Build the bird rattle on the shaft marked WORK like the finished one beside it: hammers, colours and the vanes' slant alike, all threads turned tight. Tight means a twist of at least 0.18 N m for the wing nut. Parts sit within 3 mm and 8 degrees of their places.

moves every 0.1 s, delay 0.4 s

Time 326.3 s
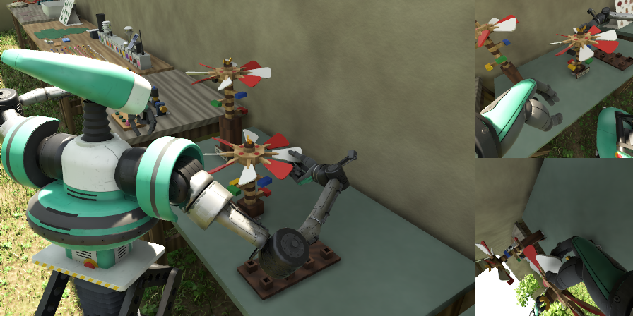C529 R540665545436471571509589545022t514528624i524565625m506566625r490541561l478540555e521665428 L410656584513591459405499469024t515473624i524434626m506434626r490460566l479461559e313616548

Rl500500502
Rr500499501
Rl501500501
R500500500
R500500499
R500503493
R499509483l500499501
R500512475499500500500
R502512472497500498500
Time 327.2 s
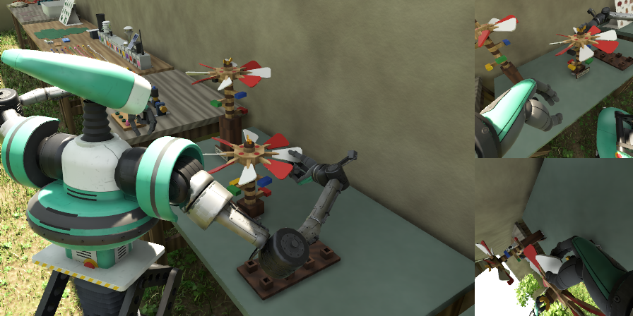C529 R540665545436471571509589545024t515528624i524566625m506566625r490540566l479540559e521665428 L410656584513591459405499469024t515473624i524434626m506434626r490460566l479461559e313616548

R511504478491499494500
R522492489482498489500
R527482498476496485500
R524479503474494483500
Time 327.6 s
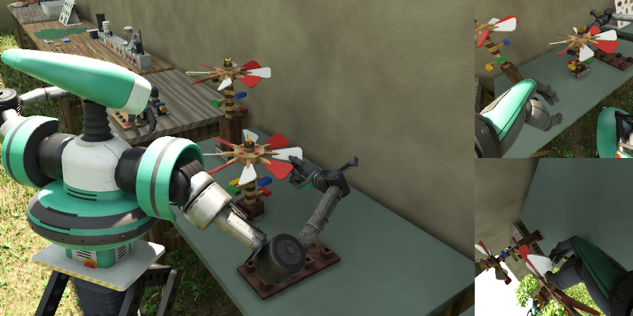C529 R540668539436472571509589544023t515528624i524566625m506566625r490540566l479539560e518666424 L410656584513590459405499469024t515473624i524434626m506434626r490460566l479461559e313616548

R516478505476492483500
R510477504479491484500e518409524
R506476504481488484500e507412531
R500474507483484483500
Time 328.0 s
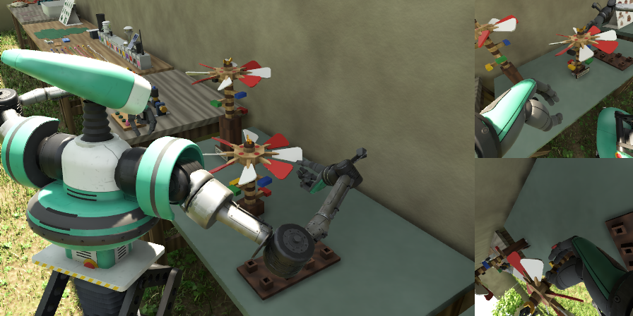C529 R547667532432498573521595523023t515528624i524566625m506566625r490540566l479539560e524653422 L410656584513591459405499469024t515473624i524434626m506434626r490460566l479461559e313616548

R492473511485480482500
R488470511490477481500
R483469510495475481500
R478471508500475481500
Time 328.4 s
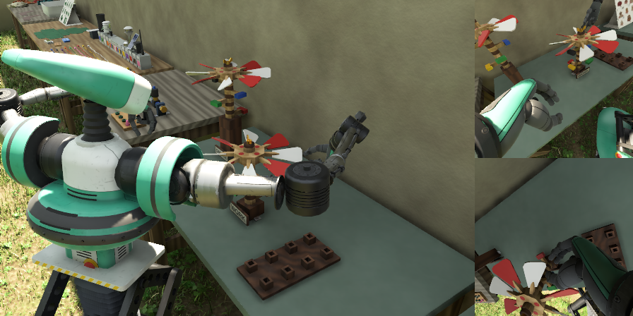C529 R553659533427536558542591496023t515528624i524566625m506566625r490540566l479539560e533618433 L410656584513591459405499469024t515473624i524434626m506434626r490460566l479461559e314616548

R475472507505476481500
R474474505509477482500
R473477504513478482500
R472481503516480482500
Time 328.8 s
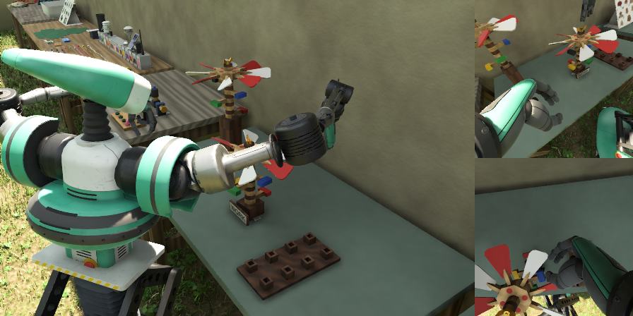C529 R547647537428566521568573503023t515528624i524566625m506566625r490540566l479539560e529596447 L410656584512590459405499469024t515473624i524434626m506434626r490460566l479461559e313616548

R472485501517482482500
R475491497519484482500
R480498493520485483500
R487508491518488486500
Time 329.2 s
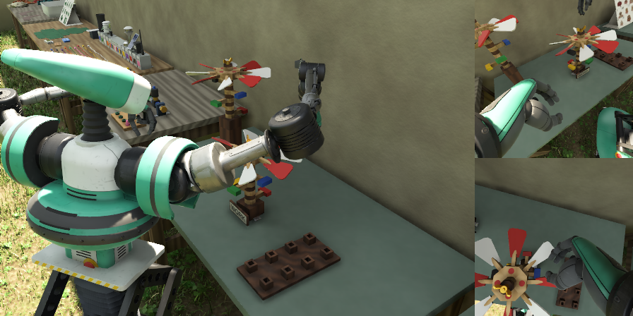C529 R538638539442581510579552532023t515528624i524566625m506566625r490540566l479539560e527595443 L410656584513590459405499469024t515473624i524434626m506434626r490460566l479461559e314616548

R494514492514492490500e508592496
R499512495508496495500e501562502
R502506497502499498500e499523500
Re499500500
